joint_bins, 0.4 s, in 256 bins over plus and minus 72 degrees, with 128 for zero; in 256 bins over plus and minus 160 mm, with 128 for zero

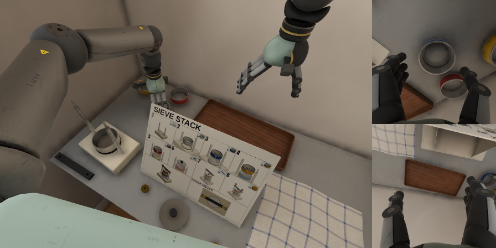R joints 135 18 -125 94 -69 41 71, 548 -114 361, 0 0 -100, 0 100 0, 126, tips 0 -75 145, 23 74 147, 0 74 147, -23 74 147. L joints 94 25 -118 56 -69 17 -29, 668 283 95, 0 0 -100, 89 46 0, 112, tips 0 66 145, 23 -64 147, 0 -64 147, -23 -64 147. Torso joints 751. Base. Camera 129 19 690, 59 14 -80, 24 -97 0

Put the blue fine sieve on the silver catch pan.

128 128 128 128 128 128 128 255 128 128 128 128 128 128 128 128 128 128 128 128 125 126 127 122 130 129 126 224 128 127 128 128 128 128 128 129 128 128 128 128 128 128 128 128
